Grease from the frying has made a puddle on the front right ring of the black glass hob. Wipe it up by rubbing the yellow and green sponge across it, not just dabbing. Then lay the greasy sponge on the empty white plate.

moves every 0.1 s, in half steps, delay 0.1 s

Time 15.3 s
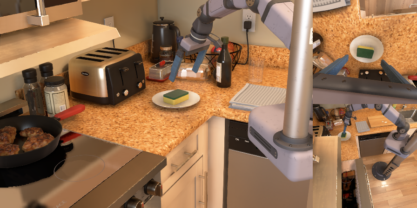C522 R522624627470591530429500430128e574537539

hold
hold
hold
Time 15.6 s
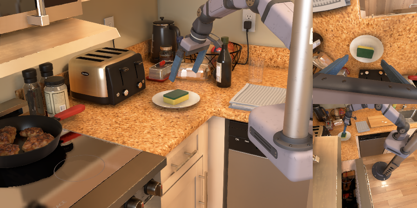C522 R522624627470591530429500430128e574537539

done
